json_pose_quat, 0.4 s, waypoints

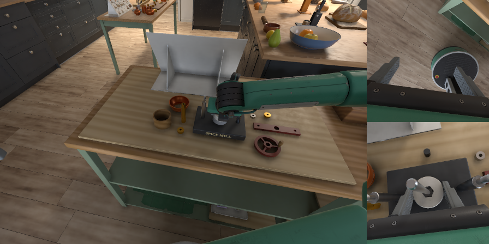R 569 -262 77, 53 -23 -81, -39 -92 0, 57. L 436 419 191, 0 0 -100, 0 -100 0, 110. Base. Camera 133 -16 526, 68 -15 -72, -21 -98 0
{"right": {"position": [0.569, -0.262, 0.077], "rotation": [0.063, 0.933, -0.190, 0.298], "gripper": 0.057}, "left": {"position": [0.436, 0.419, 0.191], "rotation": [0.000, -1.000, 0.000, 0.001], "gripper": 0.110}, "base": [0.000, 0.000, 0.000]}

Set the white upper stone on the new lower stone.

{"right": {"position": [0.570, -0.260, 0.077], "rotation": [0.062, 0.933, -0.191, 0.297], "gripper": 0.072}, "left": {"rotation": [0.000, -1.000, 0.000, 0.000]}, "base": [0.000, 0.000, 0.001]}
